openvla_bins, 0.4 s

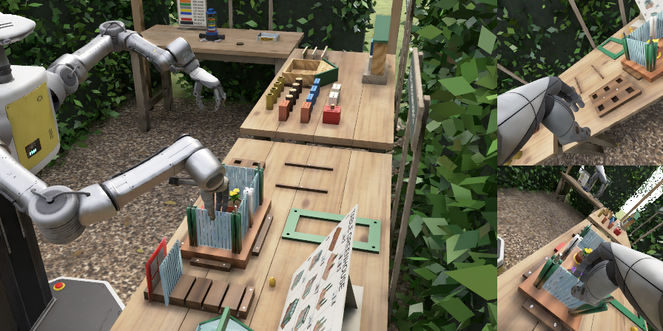R -98 129 1354, 2 86 52, 15 -51 84, 17, tips 16 33 134, 25 67 135, 7 66 135, -11 64 131. L -150 -223 1829, 1 88 47, -97 -10 22, 42, tips 14 -22 134, 25 -80 135, 6 -80 135, -11 -80 132. Base. Camera 926, -1 -88 -48

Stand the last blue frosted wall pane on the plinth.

121 102 103 129 151 142 39 128 130 129 128 126 128 128 127 128 128 128 128 128 128 128 128 128 128 103 128 128 128 128 128 128 128 128 128 128 128 128 128 128 128
